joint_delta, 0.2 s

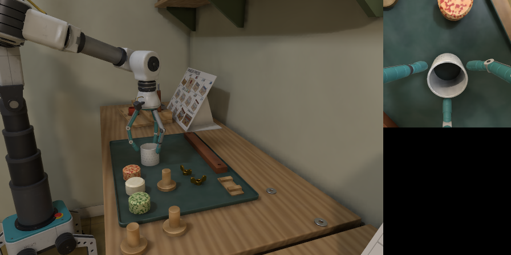R joints 69 101 -88 111 86 -71 -86, 332 -627 63, 0 0 -100, -13 99 0, 73, tips 0 -43 199, 37 21 199, -37 22 199. Torso joints 431. Base. Camera -89 -1382 426, 60 74 -32, 78 -63 1

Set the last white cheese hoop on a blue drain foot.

R496498495499497509502495t500503500i497498500m503498500 B500500500
